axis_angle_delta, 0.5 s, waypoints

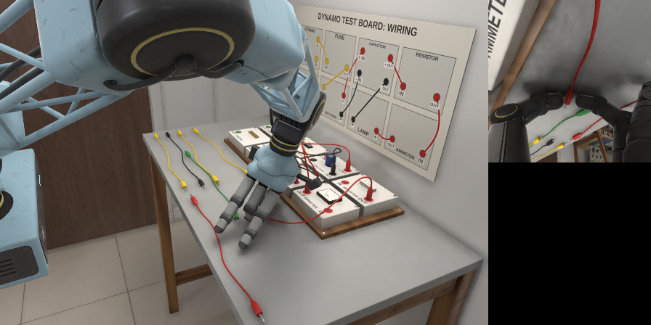R 602 -41 9, -20 18 -96, -84 -53 7, 18, tips 0 -22 158, 30 122 160, 0 19 160, -30 122 159. Camera 241 -652 503, 42 79 -46, 89 -46 0

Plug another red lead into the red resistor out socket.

position: 0.0 0.1 -0.2; rotation: -0.45 -0.81 -0.38 0.1; gripper: 0.9; thumb: 0.0 0.5 0.0; index: 0.0 0.4 -0.3; middle: 0.0 -0.5 0.0; ring: 0.0 0.3 -0.3
